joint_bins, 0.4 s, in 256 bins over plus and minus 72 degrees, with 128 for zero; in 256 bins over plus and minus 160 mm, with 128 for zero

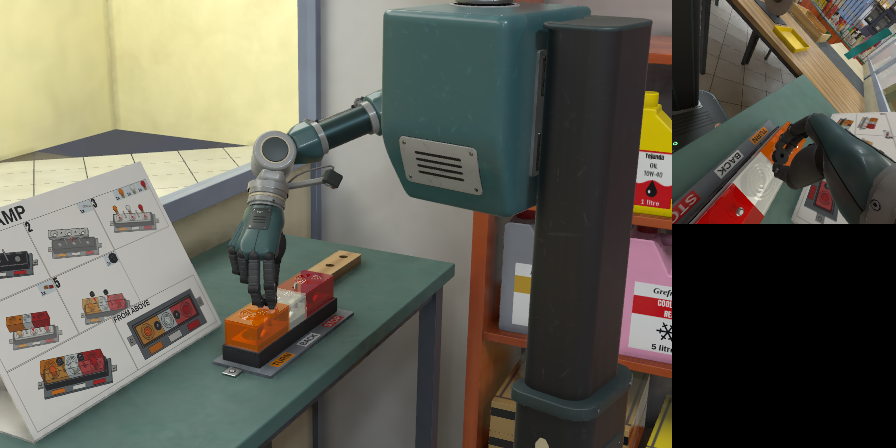R joints 71 37 -98 96 108 -56 -71, 420 -13 87, -1 -2 -100, -47 88 -1, 17, tips 15 31 124, 24 63 126, 6 63 125, -9 40 59, -21 39 53. Torso joints 778. Base. Camera -527 954 636, 61 -73 -30, -77 -64 0

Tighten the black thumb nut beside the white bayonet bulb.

126 141 124 151 76 157 218 7 128 128 128 128 128 128 128 128 128 128 129 126 128 129 127 127 128 128 128
